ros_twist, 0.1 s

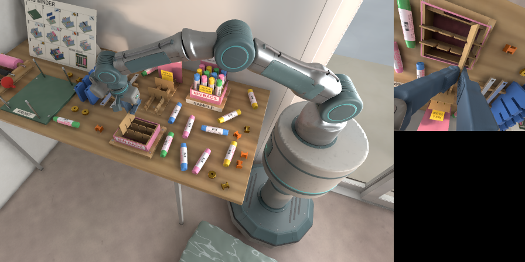R 736 177 114, 2 -18 -98, 100 0 2, 2. Base. Camera 293 681 827, 18 -56 -80, -94 -34 2

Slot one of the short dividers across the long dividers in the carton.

twist: {linear: {x: 0.002, y: 0.000, z: -0.023}, angular: {x: 0.00, y: 0.00, z: 0.00}}
gripper: {position: 0.000}
cmd_vel: {linear: {x: 0.000, y: 0.000}, angular: {z: 0.00}}
